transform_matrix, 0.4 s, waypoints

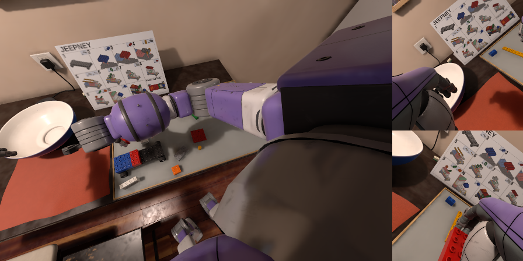R 487 22 115, 1 1 -100, 94 -35 0, 57, tips 15 10 125, 23 81 125, 6 82 125, -10 43 56. L 515 309 222, 0 0 -100, -87 50 0, 96, tips 15 12 123, 21 -106 124, 4 -106 125, -13 -107 122. Base. Head -41 61. Camera 122 -43 580, 37 -32 -87, -66 -75 0
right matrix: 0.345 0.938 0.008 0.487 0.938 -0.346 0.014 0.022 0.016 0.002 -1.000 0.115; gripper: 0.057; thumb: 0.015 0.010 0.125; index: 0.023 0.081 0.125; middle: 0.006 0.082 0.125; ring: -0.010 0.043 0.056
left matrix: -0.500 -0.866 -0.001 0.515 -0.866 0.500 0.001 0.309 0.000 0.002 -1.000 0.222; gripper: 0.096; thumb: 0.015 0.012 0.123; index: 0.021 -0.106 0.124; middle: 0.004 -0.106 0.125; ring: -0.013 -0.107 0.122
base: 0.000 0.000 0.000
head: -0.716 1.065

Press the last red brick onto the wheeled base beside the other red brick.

right matrix: 0.303 0.953 0.002 0.411 0.953 -0.303 0.016 0.007 0.016 -0.003 -1.000 0.103; gripper: 0.043; thumb: 0.019 0.056 0.112; index: 0.021 0.057 0.120; middle: 0.005 0.058 0.118; ring: -0.010 0.042 0.056
left matrix: -0.500 -0.866 -0.001 0.515 -0.866 0.500 0.002 0.309 -0.001 0.002 -1.000 0.222
